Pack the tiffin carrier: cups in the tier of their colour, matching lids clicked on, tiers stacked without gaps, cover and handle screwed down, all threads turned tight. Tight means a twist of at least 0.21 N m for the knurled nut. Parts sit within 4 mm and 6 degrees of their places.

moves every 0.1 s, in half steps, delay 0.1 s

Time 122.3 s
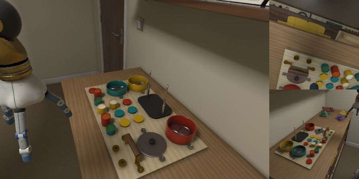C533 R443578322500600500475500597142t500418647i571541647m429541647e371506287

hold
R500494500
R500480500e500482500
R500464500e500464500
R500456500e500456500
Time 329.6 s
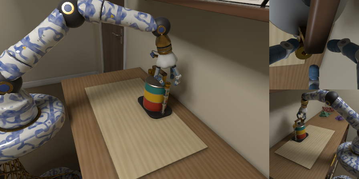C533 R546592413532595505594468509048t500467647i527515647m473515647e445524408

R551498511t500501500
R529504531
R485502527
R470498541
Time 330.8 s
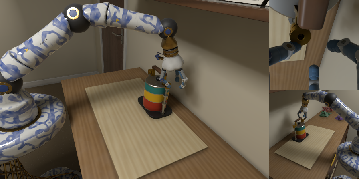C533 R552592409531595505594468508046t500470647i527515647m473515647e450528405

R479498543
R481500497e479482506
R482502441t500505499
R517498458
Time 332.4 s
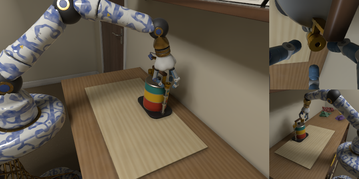C533 R544592409532595506594467508046t500469647i527515647m473515647e444522407

hold
R536500503
R561500504
R532504510
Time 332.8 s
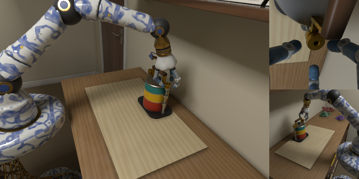C533 R547592409532595506594467508046t500469647i527515647m473515647e446524406

R485502523
R471498539
R481498543
R482502497e481482505
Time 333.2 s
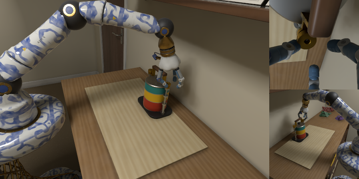C533 R548592411532595505594468508048t500466647i527515647m473515647e448526407

R482502441t500505499e484472486
R515496456e516506483
R552498507t500501500
R531506531t500499500
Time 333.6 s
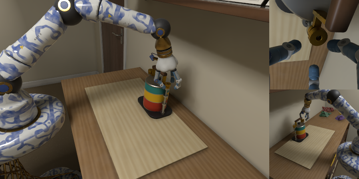C533 R547592406532594506594467508046t500470647i527515647m473515647e446524406

R485502527t500499500
R469496540
R479498545
R481502497
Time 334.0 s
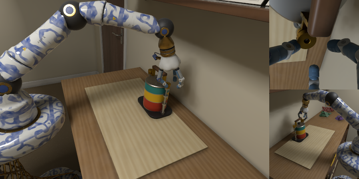C533 R548592411532595505594468508048t500466647i527515647m473515647e448526407

R481502439t500505499
R516498454
R552498509t500501500
R530504533
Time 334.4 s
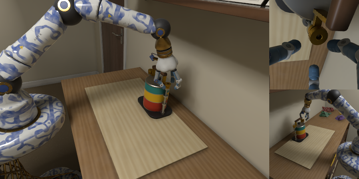C533 R547592406533594506594467508046t500469646i527516647m473515647e447524405

R483502528
R469498538t500499500
R479498543
R481502497e481482505
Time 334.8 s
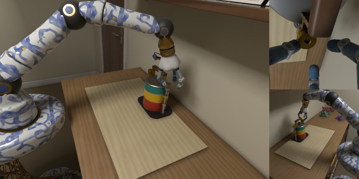C533 R548592411532595505594468508048t500467647i527515647m473515647e448526407

R482502441t500504499e484474486
R517498458e518508483
R552498509t500501500e549548491
R529504531
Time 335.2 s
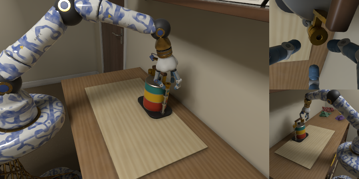C533 R547592406533594506594467508046t500469646i527516647m473515647e447524406

R485502527
R471498537
R481500543
R480500495
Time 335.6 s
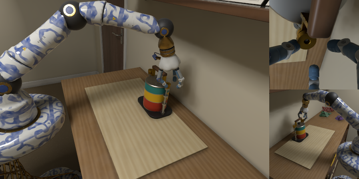C533 R548592411532595505594468509048t500466647i527516647m473515647e448527408

R482500441t500505499
R517498458
R552500509t500501500
R529506531
